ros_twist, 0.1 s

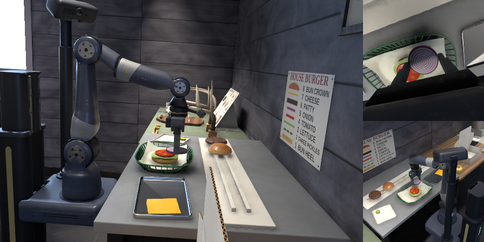R 411 -1 78, 0 -2 -100, 2 -100 2, 75. Base. Camera 444 -1068 391, -2 98 -19, 100 3 6

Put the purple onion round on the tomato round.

twist: {linear: {x: -0.120, y: 0.166, z: -0.022}, angular: {x: 0.00, y: 0.00, z: 0.00}}
gripper: {position: 0.072}
cmd_vel: {linear: {x: 0.000, y: 0.000}, angular: {z: 0.00}}
